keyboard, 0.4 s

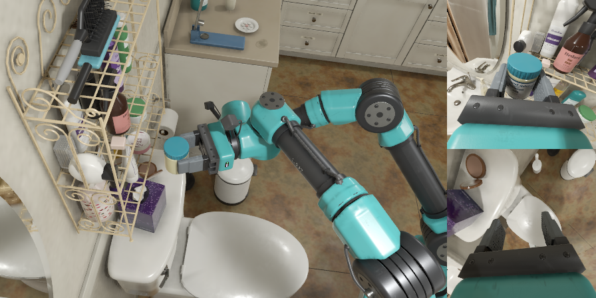R 48 1078 802, -32 94 14, 71 13 69, 68. L -37 694 489, -95 0 -31, -31 0 95, 47. Camera 1560, 6 81 59, 100 -8 0

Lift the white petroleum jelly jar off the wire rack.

R> d39 r43 w1 k11 e37 l1 L> d29 f74 w18 e20 x6
